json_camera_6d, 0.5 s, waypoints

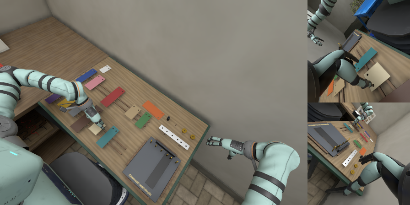R 276 202 589, -11 51 85, -78 -57 24, 81, tips 13 -10 103, 18 89 104, 3 90 105. L -278 106 694, -9 52 85, -79 -56 26, 44, tips 13 0 105, 12 -78 106, 5 -36 62. Base. Camera 1599, 11 -51 -85
{"right": {"position": [0.276, 0.202, 0.589], "rotation": [-0.609, 0.643, -0.465, -0.785, -0.573, 0.236], "gripper": 0.081, "thumb": [0.013, -0.010, 0.103], "index": [0.018, 0.089, 0.104], "middle": [0.003, 0.090, 0.105]}, "left": {"position": [-0.278, 0.106, 0.694], "rotation": [-0.607, 0.650, -0.457, -0.790, -0.556, 0.258], "gripper": 0.044, "thumb": [0.013, 0.000, 0.105], "index": [0.012, -0.078, 0.106], "middle": [0.005, -0.036, 0.062]}, "base": [0.000, 0.000, 0.000]}

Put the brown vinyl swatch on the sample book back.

{"right": {"position": [0.276, 0.201, 0.589], "rotation": [-0.609, 0.643, -0.464, -0.785, -0.572, 0.238], "gripper": 0.081, "thumb": [0.013, -0.010, 0.103], "index": [0.018, 0.089, 0.104], "middle": [0.003, 0.090, 0.105]}, "left": {"position": [-0.355, 0.065, 0.721], "rotation": [-0.606, 0.644, -0.467, -0.789, -0.560, 0.253], "gripper": 0.044, "thumb": [0.013, -0.001, 0.105], "index": [0.012, -0.078, 0.106], "middle": [0.005, -0.036, 0.062]}, "base": [0.000, 0.000, 0.000]}
